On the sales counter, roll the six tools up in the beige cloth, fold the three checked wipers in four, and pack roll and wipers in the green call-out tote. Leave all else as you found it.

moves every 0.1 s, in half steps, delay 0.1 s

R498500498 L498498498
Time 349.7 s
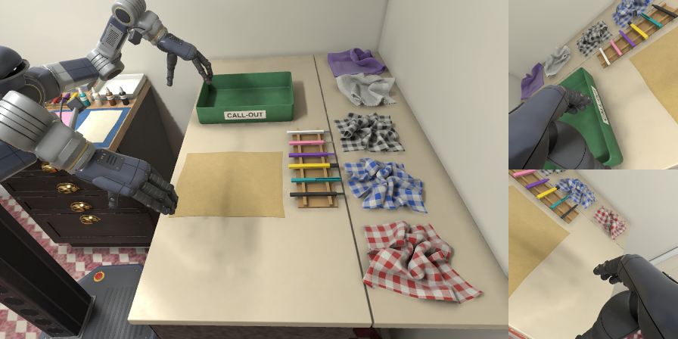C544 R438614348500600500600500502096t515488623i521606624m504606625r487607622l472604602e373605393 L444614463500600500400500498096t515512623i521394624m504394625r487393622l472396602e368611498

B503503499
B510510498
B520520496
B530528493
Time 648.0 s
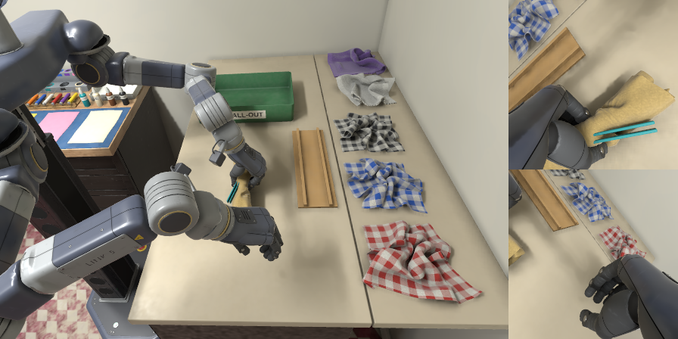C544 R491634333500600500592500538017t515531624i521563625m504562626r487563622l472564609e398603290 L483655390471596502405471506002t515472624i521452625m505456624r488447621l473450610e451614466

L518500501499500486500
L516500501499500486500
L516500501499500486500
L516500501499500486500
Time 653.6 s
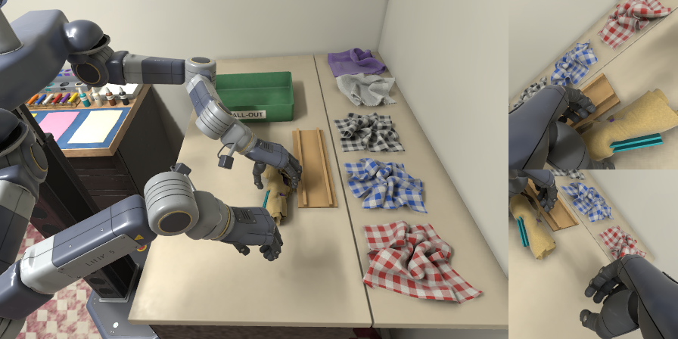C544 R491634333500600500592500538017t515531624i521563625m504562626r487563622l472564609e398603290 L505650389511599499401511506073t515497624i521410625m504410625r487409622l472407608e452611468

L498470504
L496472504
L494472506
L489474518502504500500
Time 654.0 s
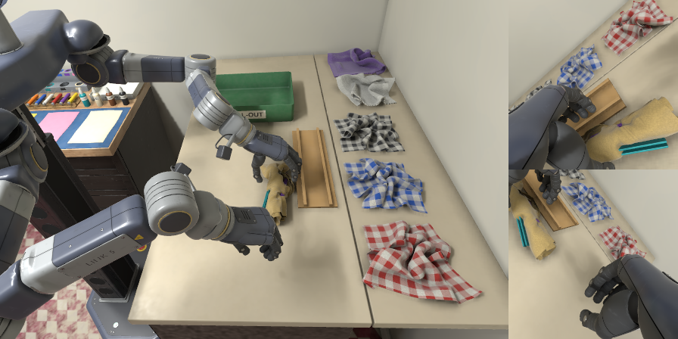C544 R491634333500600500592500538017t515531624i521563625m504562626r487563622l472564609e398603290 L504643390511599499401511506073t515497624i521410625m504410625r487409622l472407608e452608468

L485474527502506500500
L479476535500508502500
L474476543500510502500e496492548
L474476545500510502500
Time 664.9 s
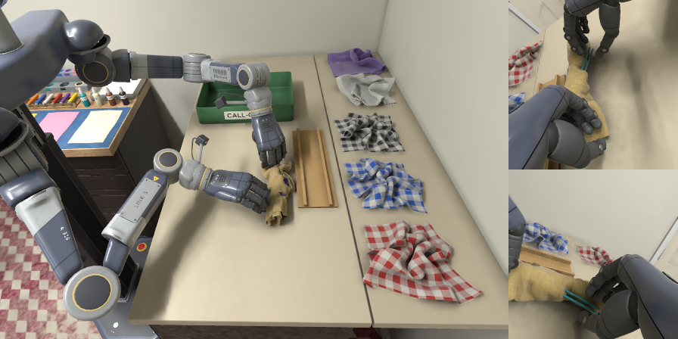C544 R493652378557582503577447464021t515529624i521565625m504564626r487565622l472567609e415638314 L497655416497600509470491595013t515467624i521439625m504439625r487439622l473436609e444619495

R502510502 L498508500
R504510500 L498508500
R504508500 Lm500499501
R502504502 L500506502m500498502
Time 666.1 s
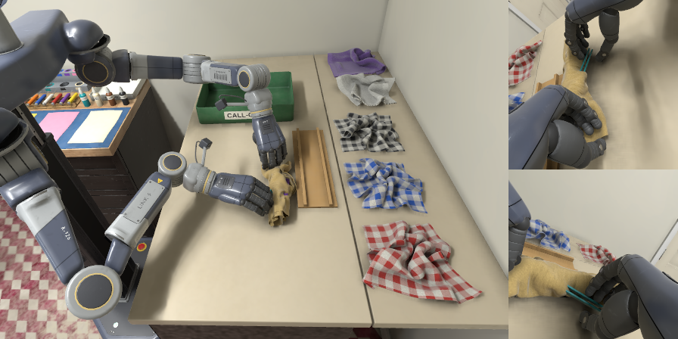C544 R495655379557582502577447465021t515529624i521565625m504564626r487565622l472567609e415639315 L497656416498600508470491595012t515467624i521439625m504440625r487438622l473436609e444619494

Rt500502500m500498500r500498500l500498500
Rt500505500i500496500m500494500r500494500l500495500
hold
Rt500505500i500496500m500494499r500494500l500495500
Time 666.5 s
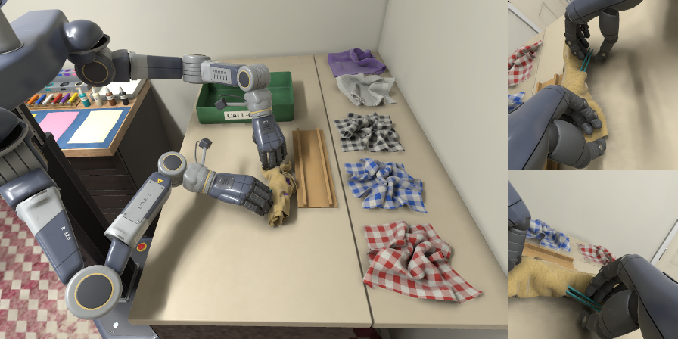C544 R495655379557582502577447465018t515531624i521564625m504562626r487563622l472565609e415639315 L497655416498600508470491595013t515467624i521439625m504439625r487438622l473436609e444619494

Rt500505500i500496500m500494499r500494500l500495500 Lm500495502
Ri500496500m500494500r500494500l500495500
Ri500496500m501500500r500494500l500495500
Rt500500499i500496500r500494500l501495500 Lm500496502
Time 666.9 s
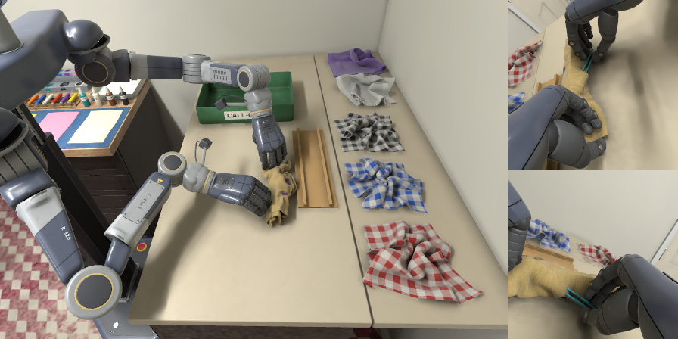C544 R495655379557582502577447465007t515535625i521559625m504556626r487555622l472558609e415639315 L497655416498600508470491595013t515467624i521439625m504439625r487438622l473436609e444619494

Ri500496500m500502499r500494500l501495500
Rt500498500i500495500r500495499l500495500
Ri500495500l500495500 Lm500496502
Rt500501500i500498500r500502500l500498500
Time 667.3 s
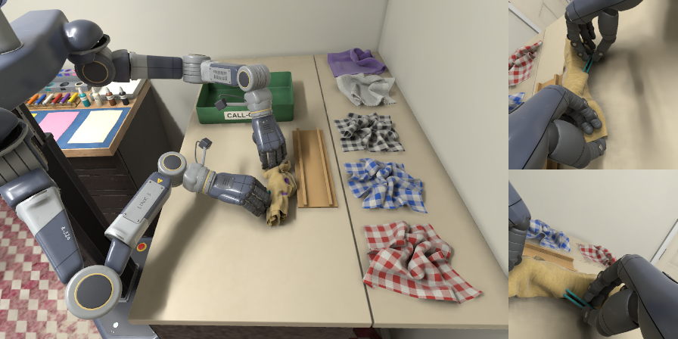C544 R495655379557582502577447465005t515535624i521554625m504557625r487548622l473552609e415639315 L497655416498600508470491595013t515467624i521439625m504439625r487438622l473436609e444619494

Rt501508498i499496498m500498500r500502500l500501500
Rl500501500
hold
hold
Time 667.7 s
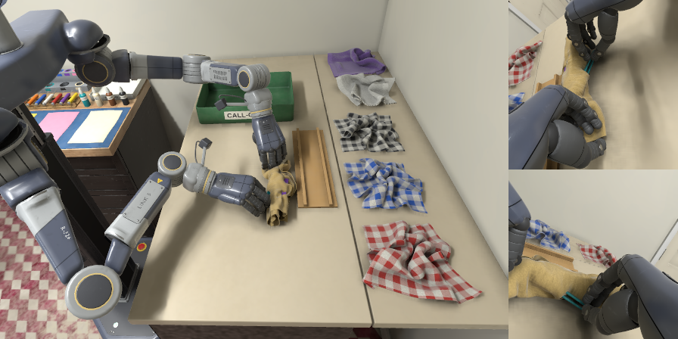C544 R495655379557582502577447465000t515539623i521551625m504555625r487549622l472551609e415639315 L497655416498600508470491595013t515467624i521439625m504439626r487438622l473436609e444619494

Rm500499500
hold
Lm500496501
hold
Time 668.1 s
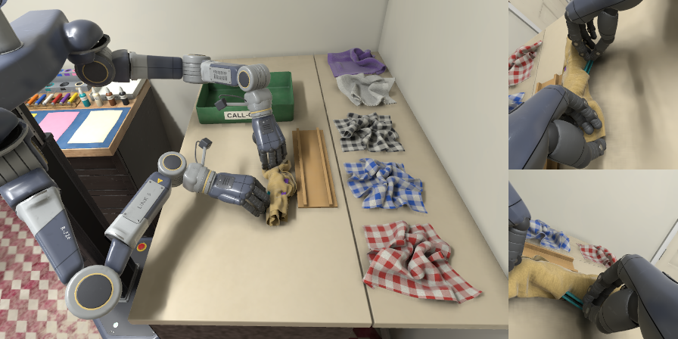C544 R495655379557582502577447465000t516541623i520551624m504554625r487549621l472551609e415639315 L497656416498600508470491595013t515467624i521439625m504439626r487438622l473436609e444619494

Rt500502500r500499500
hold
Lm500498501
Rt500503499i500497500l500499500
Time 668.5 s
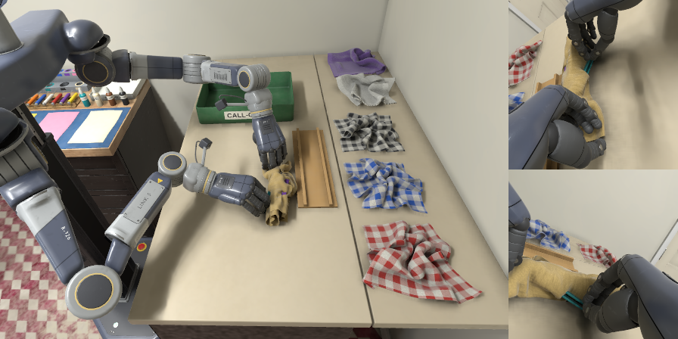C544 R495655379557582502577447465000t516542623i520551624m504554625r487549621l472551609e415639315 L497656416498600508470491595014t515467624i521439625m504438625r487438622l473436609e444619494

Rm500499500
L496502502m500499501
Rr500499500
Ri500496499m500499500l500499500 Lm500502499
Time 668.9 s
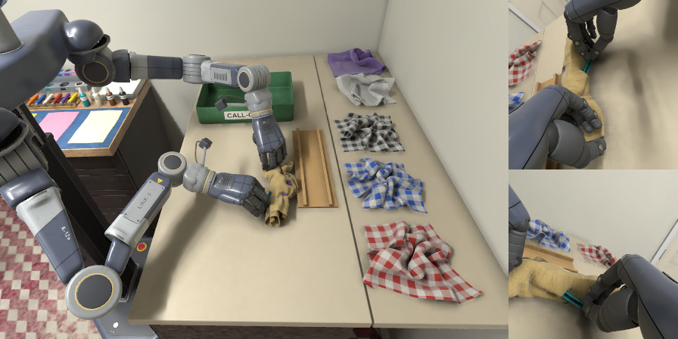C544 R495655379557582502577447465000t515542623i521551625m504553625r487548621l472550609e415639315 L497656416498600509470491595014t515467624i521439625m504437626r487438622l473436609e444620495

Rt501503499
Lm500502499
Rt501504499
Rm500499500
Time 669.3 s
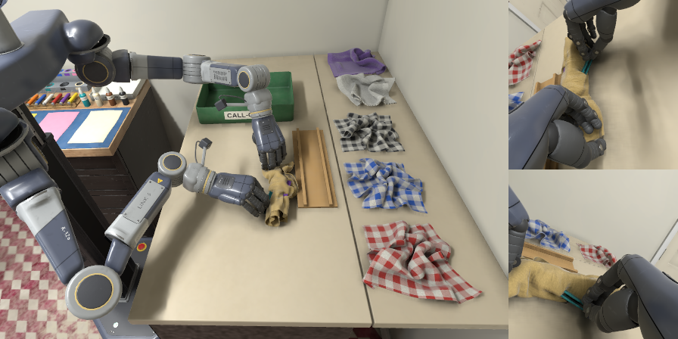C544 R495655379557582502577447465000t515542623i521551626m504552625r487547621l472549609e415639315 L497656416498600509470491595013t515467624i521439625m504438625r487438622l473436609e444620495

hold
Rt501505499
Ri499495498
Lr500501500
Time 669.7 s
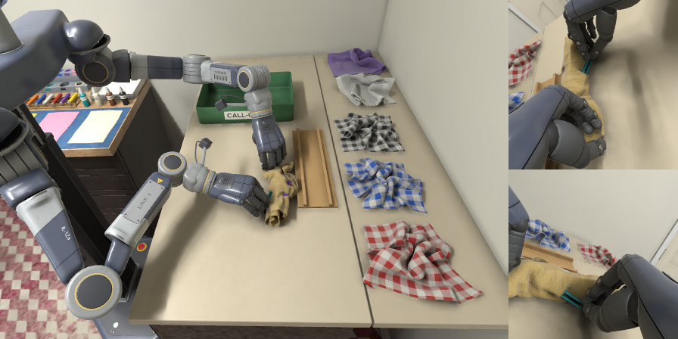C544 R495655379557582502577447465000t514542623i521551626m504552625r487547621l472549609e415639315 L497656416498600509470491595013t515467624i521439625m504439625r487438622l473436609e444620494

hold
hold
hold
Lr500499500
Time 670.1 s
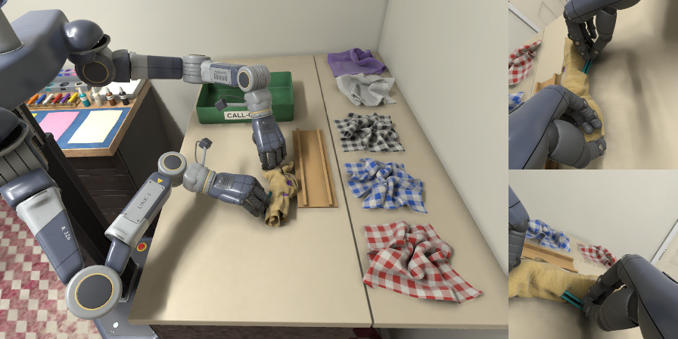C544 R495655379557582502577447465000t514542624i521551626m504552625r487547621l472549609e415639315 L497656416498600509470491595013t515467624i521439625m504439625r488440622l473436609e444620495

hold
hold
hold
hold
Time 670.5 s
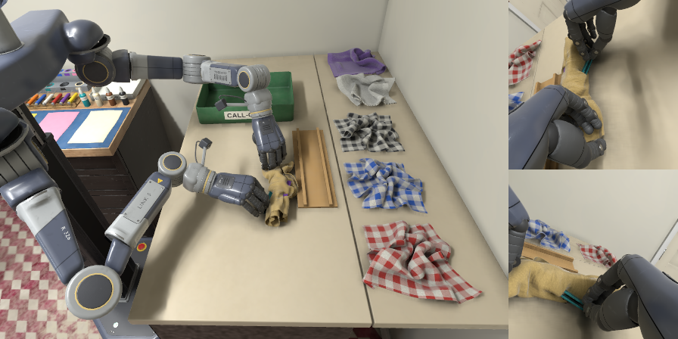C544 R495655379557582502577447465000t514542624i521551626m504552625r487547621l472549609e415639315 L497656416498600509470491595013t515467624i521439625m504439625r488439621l473436609e444620495

hold
Lr500499500
hold
hold
hold
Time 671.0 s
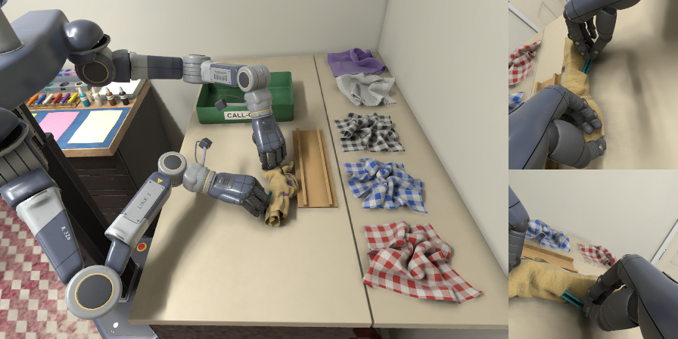C544 R495655379557582502577447465000t514542624i521551626m504552625r487547621l472549609e415639315 L497656416498600509470491595013t515467624i521439625m504439625r488439621l473436609e444620495

hold
hold
hold
hold
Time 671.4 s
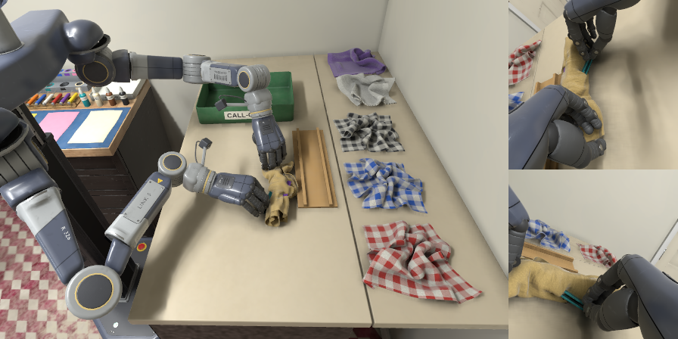C544 R495655379557582502577447465000t514542624i521551626m504552625r487547621l472549609e415639315 L497656416498600509470491595013t515467624i521439625m504439625r488439621l473436609e444620495

hold
hold
hold
hold
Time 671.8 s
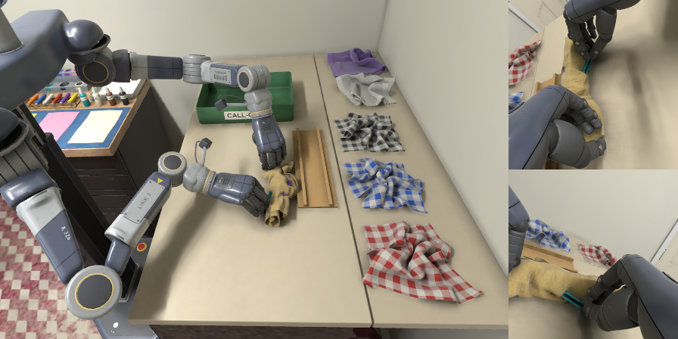C544 R495655379557582502577447465000t514542624i521551626m504552625r487547621l472549609e415639315 L497656416498600509470491595013t515467624i521439625m504439625r488439621l473436609e444620495

hold
hold
Lr500500501
hold
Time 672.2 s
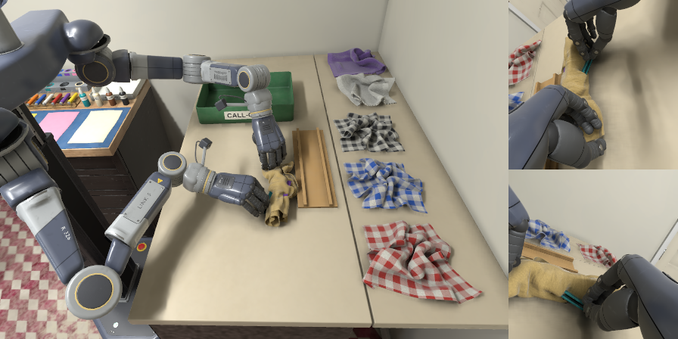C544 R495655379557582502577447465000t514542624i521551626m504552625r487547621l472549609e415639315 L497656416498600509470491595013t515467624i521439625m504439625r488439621l473436609e444620495

hold
hold
hold
hold
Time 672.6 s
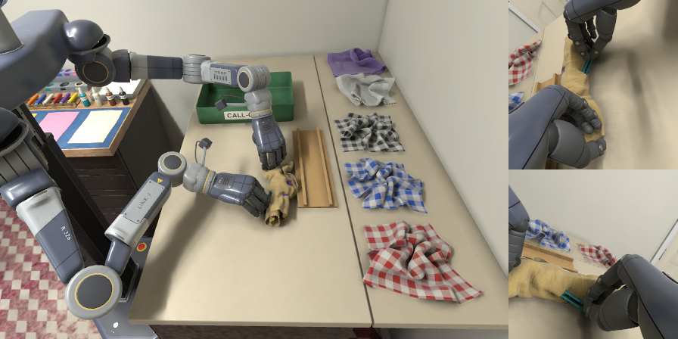C544 R495655379557582502577447465000t514542624i521551626m504552625r487547621l472549609e415639315 L497656416498600509470491595013t515467624i521439625m504439625r488439622l473436609e444620495

Lr500499500
hold
hold
Rt501499500i500501500m500503500r500505501l499505500
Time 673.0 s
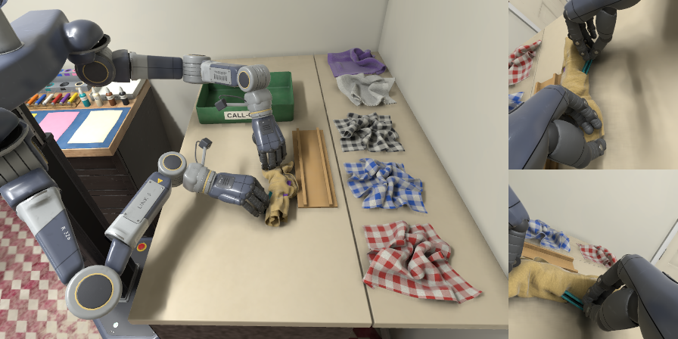C544 R495655379557582502577447465000t514542624i521551626m504552625r487547621l472549609e415639315 L497656416498600509470491595013t515467624i521439625m504439625r488439622l473436609e444620495

Rt501492500i500509500m500509500r499514501l499511501
Rt501488501i500512501m500512501r500516500l500517500 Lr499499500
Ri500510500l501513500
Ri500508500r501506499l501507499
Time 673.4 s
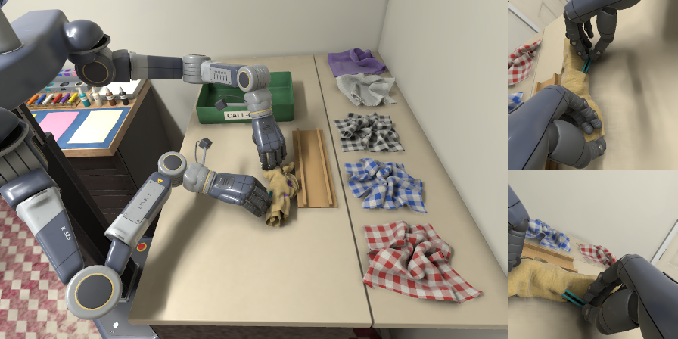C544 R495655379557582502577447465007t515536624i521557626m504559625r487559622l471559610e415639315 L497656416498600509470491595013t515467624i521439625m504439625r488439622l473436609e444620495

Ri500503499m500502500l501503500
Rt500499500 Lr500500499
hold
Lr501500500
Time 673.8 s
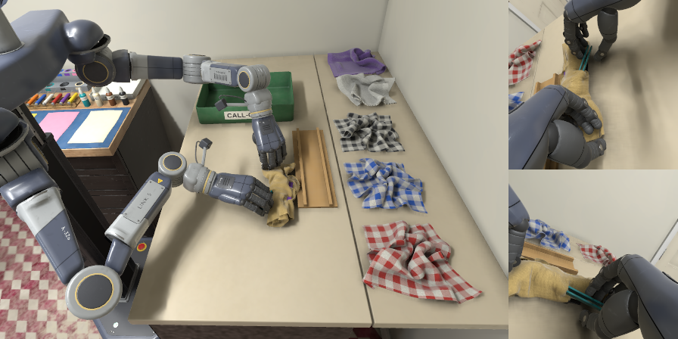C544 R495655379557582502577447465020t515530624i521564625m504564626r487564621l473567610e415639315 L497656416498600509470491595013t515467624i521439625m504439625r487438621l473436609e444620495

hold
hold
hold
hold
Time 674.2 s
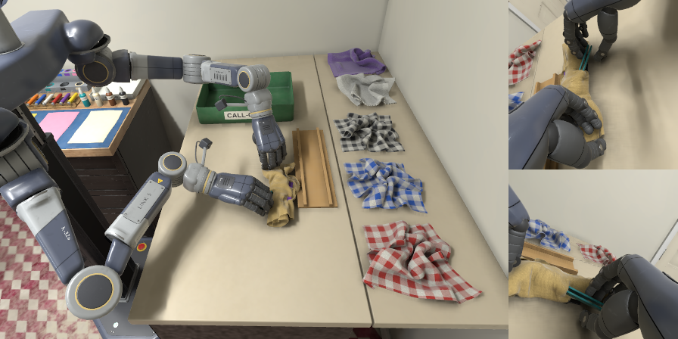C544 R495655379557582502577447465020t515530624i521564625m504565626r488565621l473567610e415639315 L497656416498600509470491595013t515467624i521439625m504439625r488439621l473436609e444620495

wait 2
R500496500t500505500i500495500m500494500r500496500l500494500
R500496498
Rt500505500m500494500r500496500l500494500
R498498500t500505500i500495500m500494500r500496500l500494500
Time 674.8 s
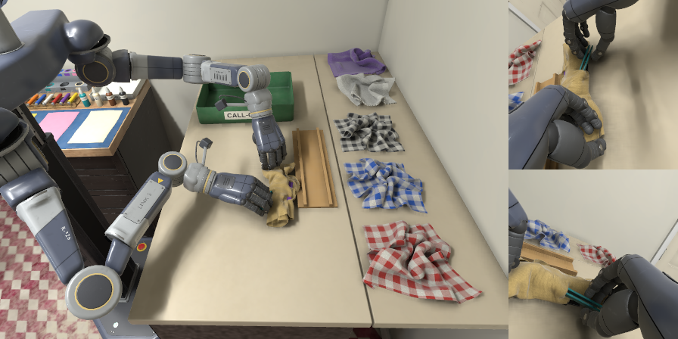C544 R495655378557582502577447465010t515534624i521560625m504559626r488561621l472561610e415639315 L497656416498600509470491595013t515467624i521439625m504439625r488439621l473436609e444620495

Rt500504500i500495500m500494500r500496500l500494500
Rt500501500i500495500m500496499r500496500l500494499 Lr499500501
Rt500507498i500496499m500496498r500492500l500495499
Rt502519494i500491497m501494497r500492500l500496500
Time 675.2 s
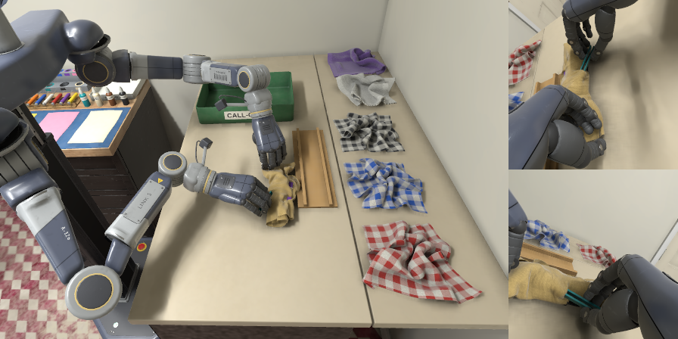C544 R495654378557582502577447465007t515534625i521557626m504556626r487557621l472555609e415639315 L497656416498600509470491595013t515467624i521439625m504439625r487439622l473436609e444620495

Rt503529488i499486494m501491496l500497500
Rt503531486i499485493r501496498
Ri499484493m500491495r501495498 Lr501500499
hold
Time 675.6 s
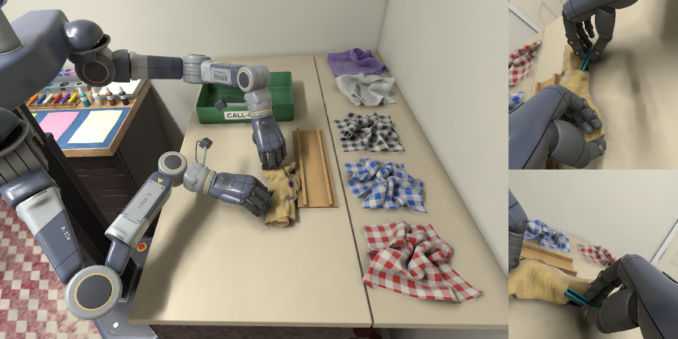C544 R495654378557582502577447465004t516537624i521557626m504555626r487552622l472552609e415639315 L497656416498600509470491595013t515467624i521439625m504439625r487439622l473436609e444620495

Rr501496498
Rr501496498
hold
L498502500
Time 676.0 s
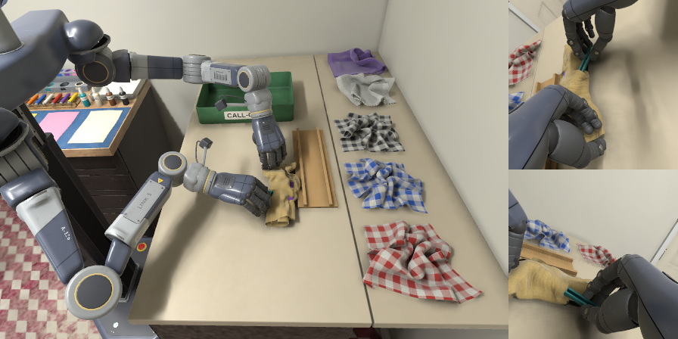C544 R495654378557582502577447465004t517537624i523557626m504555626r488551621l472551609e415639315 L497656416498600509470491595013t515467624i521439625m504439625r488439621l473436609e444620495

L498506500
L498508502
L498508502
Lr499498501
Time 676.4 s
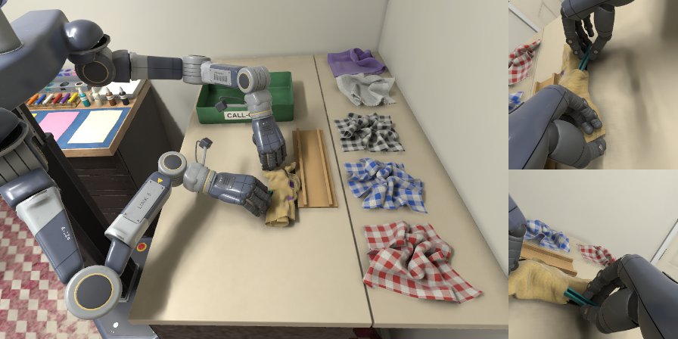C544 R495654378557582502577447465004t517537624i523557626m504555626r488551621l472551609e415639315 L497657416498600508470491595013t515467624i521439625m504439625r488440621l473436609e444620494

hold
L498506502r499497502
hold
L498508502r500496502
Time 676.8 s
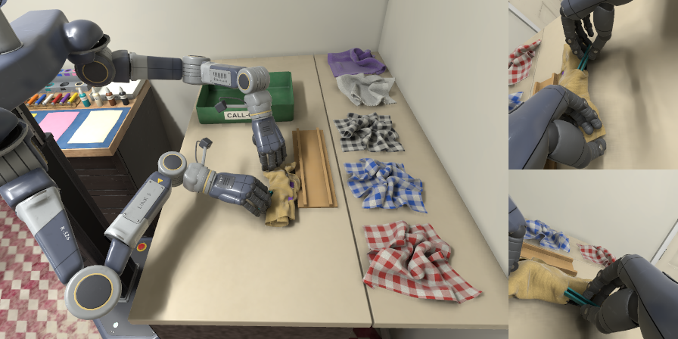C544 R495654378557582502577447465004t517537624i523557626m504555626r488551621l472551609e415639315 L497657416498600508470492595013t515467624i521439625m504439625r487441621l473436609e443620495

hold
Li500500501r500495502
Li500499501
hold
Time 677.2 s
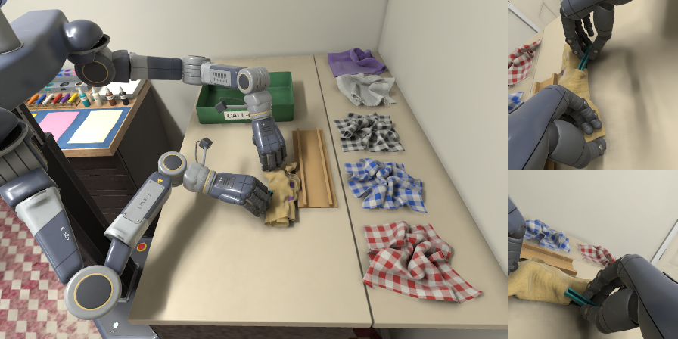C544 R495654378557582502577447465004t517537624i523557626m504555625r488551621l472551609e415639315 L497657416498600508470492595012t515467624i521440625m504440625r487438622l473436609e443621494

hold
Lm499499501
Li501498501r500498500
R498498498
R496498496 Li501497501m500499501r500499500
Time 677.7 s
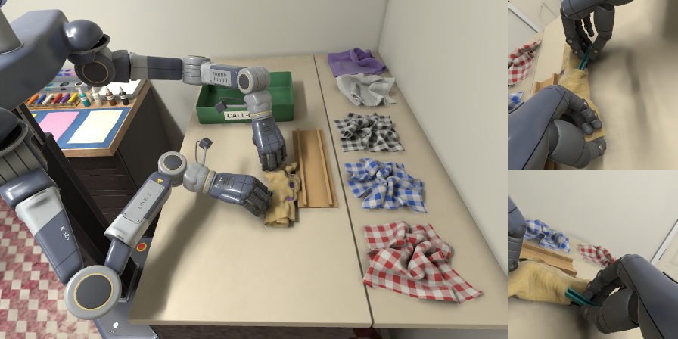C544 R495654378557582502577447465004t517537624i523557626m504555625r488551621l472551609e415639314 L497657416498600508470492595012t515467624i521440625m503440625r488437622l473436609e443621494

R496500494 Li500497501
R496500494
R494498492 Lm500498501
R494498492 Lr500501500
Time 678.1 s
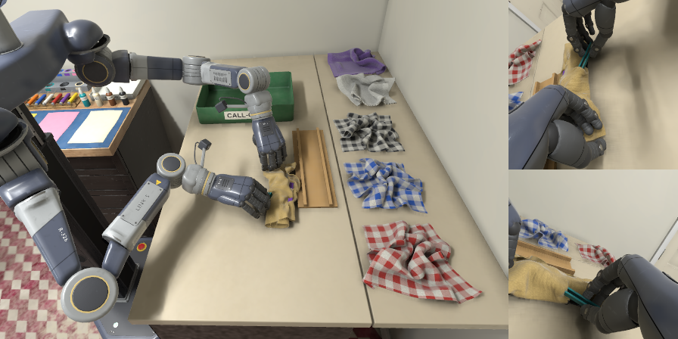C544 R494654377557582502577447465004t517537624i523557626m504555625r488551621l472551609e413639313 L497657416498600508470492595012t515467624i521440625m504440625r488437622l473436609e443621494

R496500494 Li500496501
R496500492
R496500492
R496500492
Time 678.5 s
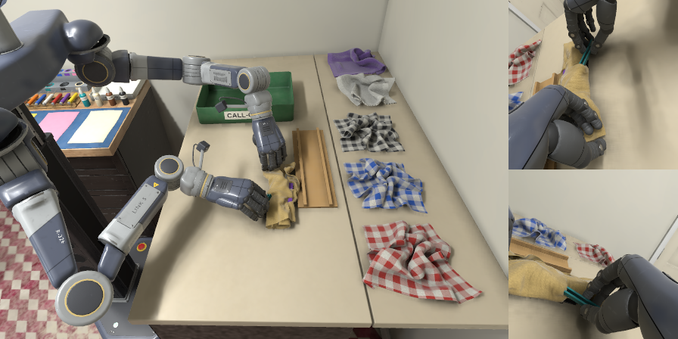C544 R494654375557582502577447465004t517537624i523557626m504555625r488551621l472551609e412639312 L497657416498600508470492595013t515467624i521440625m504440625r488438622l473436609e443621494

R494498494 Lm501498501
R494498494 Li500496501
R496500492
R496500492 Li500495501
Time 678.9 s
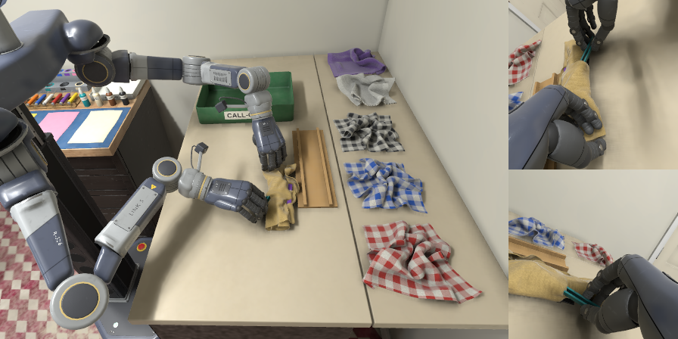C544 R493654374557582502577447465004t517537624i523557626m504555626r488551621l472551609e410639311 L497657416498600508470492595013t515467624i521440625m505439625r488438622l473436609e443621494

R496500492
R496498492
R494498492 Lm499498501
R494500492
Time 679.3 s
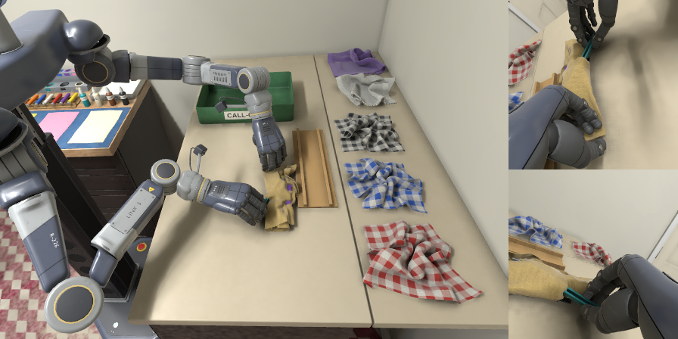C544 R492654372557582502577447465004t517537624i523557626m504555626r488551621l472551609e408639309 L497657416498600508470492595013t515467624i521439625m504439625r488438622l473436609e443621494

R496500492 Li501495501
R496498492
R496498492e498494494 Lm500498500
R496500494e498494494
